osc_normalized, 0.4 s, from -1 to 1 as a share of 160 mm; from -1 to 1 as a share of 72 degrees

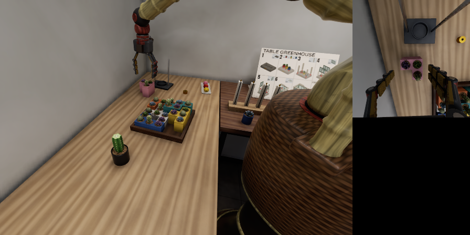R 803 308 125, 1 0 -100, -69 -72 0, 100. Base. Camera -101 534 464, 74 -36 -57, -41 -91 4

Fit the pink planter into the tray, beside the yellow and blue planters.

[-0.001, 0.007, -0.232, 0.000, 0.000, 0.000, -0.52, 0.000, 0.000, 0.000]
